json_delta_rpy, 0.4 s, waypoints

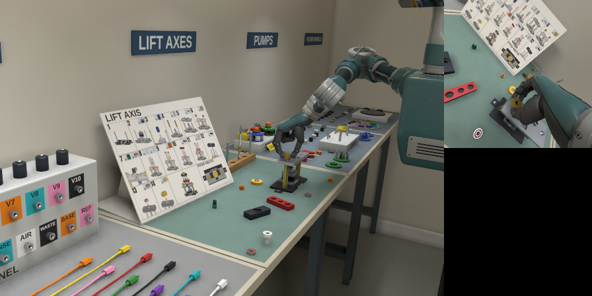R 433 -36 121, -1 0 -100, 98 21 -1, 18, tips 14 30 124, 24 63 126, 6 64 125, -10 40 60, -21 40 54. Base. Camera -11 1234 504, 45 -85 -27, -87 -48 5

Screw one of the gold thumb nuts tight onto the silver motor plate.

{"arm": {"position": {"x": 1.0, "y": 0.5, "z": -0.3}, "rotation": {"roll": -0.5, "pitch": -0.4, "yaw": -24.9}, "grip": 0.03, "thumb": {"thumb_x": 2.8, "thumb_y": 12.1, "thumb_z": -3.1}, "index": {"index_x": -1.2, "index_y": -8.9, "index_z": -2.0}, "middle": {"middle_x": 0.0, "middle_y": -4.7, "middle_z": -2.0}, "ring": {"ring_x": 0.0, "ring_y": 1.0, "ring_z": -3.0}, "little": {"little_x": 0.0, "little_y": 1.0, "little_z": -2.0}}, "base": {"forward": 0.0, "left": -0.2, "turn_left": 0.0}}
